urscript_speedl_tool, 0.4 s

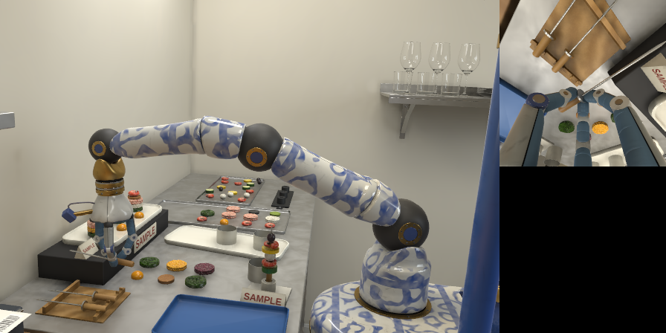R -283 409 949, 5 100 1, -8 0 100, 8, tips 0 -17 146, 8 6 146, -8 5 145. Base. Camera 498, 1 20 98, 100 -4 0

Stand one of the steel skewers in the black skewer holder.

speedl(in_tool([-0.094, 0.115, -0.168, -0.18, 0.38, 0.08]), a=5)
rq_move(255)
set_thumb([0.000, 0.003, -0.003])
set_index([-0.003, -0.003, -0.003])
set_middle([0.001, -0.003, -0.004])
set_base([0.000, 0.000, 0.000])
